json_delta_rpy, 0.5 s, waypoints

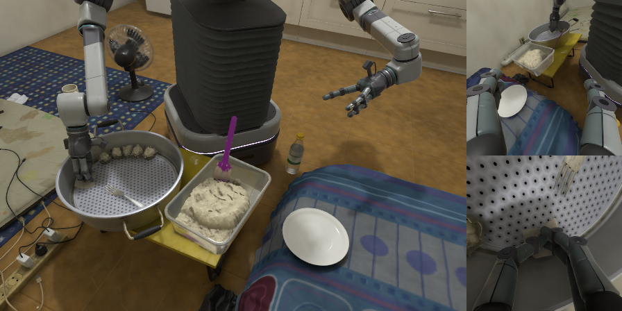R 315 -580 271, 31 -10 -95, 89 -33 32, 0, tips 0 -4 143, 12 1 146, -12 1 146. L 491 201 502, -6 -91 -41, -94 20 -29, 126, tips 0 75 145, 12 -74 147, -12 -74 147. Camera 1085 -425 994, -67 31 -68, 38 92 5

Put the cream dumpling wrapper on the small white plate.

{"right": {"position": {"x": 3.3, "y": 23.4, "z": -2.2}, "rotation": {"roll": 0.0, "pitch": -1.0, "yaw": 19.6}, "thumb": {"thumb_x": 0.0, "thumb_y": 5.8, "thumb_z": -2.7}, "index": {"index_x": 0.0, "index_y": -6.5, "index_z": -3.1}, "middle": {"middle_x": 0.0, "middle_y": -6.2, "middle_z": -2.9}}, "left": {"position": {"x": 0.1, "y": 0.0, "z": -0.1}}}
